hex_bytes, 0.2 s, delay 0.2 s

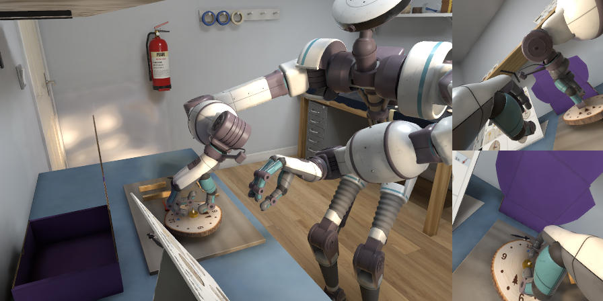R -104 502 810, -1 100 -1, -97 -1 -24, 14, tips 24 34 133, 26 82 136, 9 54 92. L 77 425 753, -65 58 -49, 47 82 34, 31, tips 21 -32 153, 30 -83 155, 6 -84 154. Base. Camera 551, -1 37 93, 100 2 0

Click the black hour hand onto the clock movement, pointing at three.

7668047C28018016CFE38800800800800800800800800800800800800800800800BD6800800800800800800800800800800800800
